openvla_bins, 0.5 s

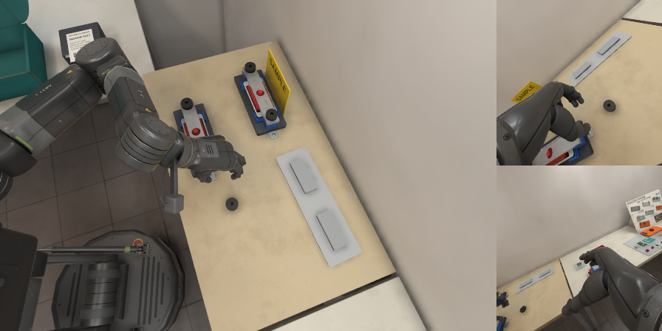R -136 363 241, 34 -44 83, 92 35 -19, 96, tips 15 -12 123, 21 106 124, 4 106 125, -13 107 122, -28 104 102. L -63 23 621, -3 37 93, -96 26 -13, 43, tips 15 -18 124, 24 -75 125, 7 -76 125, -10 -40 66, -21 -39 59. Camera 1525, 3 -37 -93

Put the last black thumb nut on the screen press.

128 129 128 128 128 128 255 128 128 128 128 128 128 128 128 128 128 128 128 128 128 128 141 168 147 129 119 108 114 128 128 128 128 128 128 128 128 128 128 128 128 128 128 128
